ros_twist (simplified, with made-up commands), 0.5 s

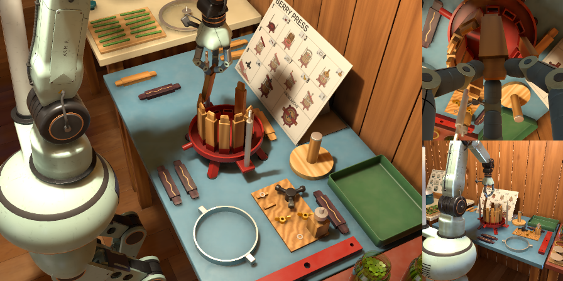R 389 35 293, 1 1 -100, 100 0 1, 15, tips 0 -18 146, 18 11 146, -6 4 142. Base. Camera -53 -915 1136, 28 62 -73, 91 -42 -1

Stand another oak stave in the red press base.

twist: {linear: {x: 0.001, y: -0.005, z: -0.108}, angular: {x: 0.00, y: 0.00, z: -0.01}}
gripper: {position: 0.000}
thumb: {thumb_x: 0.000, thumb_y: 0.000, thumb_z: 0.000}
index: {index_x: 0.000, index_y: 0.000, index_z: 0.000}
middle: {middle_x: 0.000, middle_y: 0.000, middle_z: 0.000}
cmd_vel: {linear: {x: 0.000, y: 0.000}, angular: {z: 0.000}}
